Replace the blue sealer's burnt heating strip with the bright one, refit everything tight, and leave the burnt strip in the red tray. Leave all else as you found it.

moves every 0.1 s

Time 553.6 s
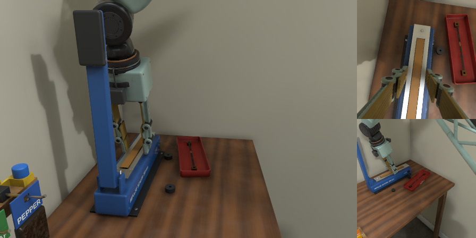C519 R475577426505595530599499486047e552415377

hold
hold
hold
hold
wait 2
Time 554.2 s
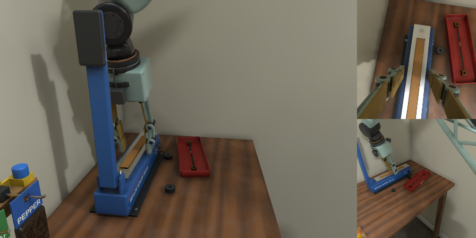C519 R475577426505595530599499486064e552415377

R500497500
R500495500
R500491500
R501490500500501500476
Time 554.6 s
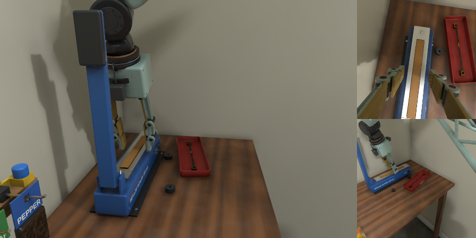C519 R475575426505595530599499486064e553413377

R504489502499506502500
R506491505498512504500
R510494510497519506500
R514497512496525508500
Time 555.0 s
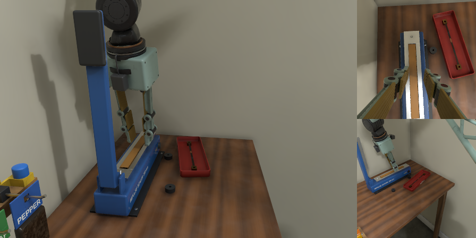C519 R478571429504596527593506464040e556409380

R516499514495530509500
R517499515495533508500
R517502516494534508500
R517503516494535507500
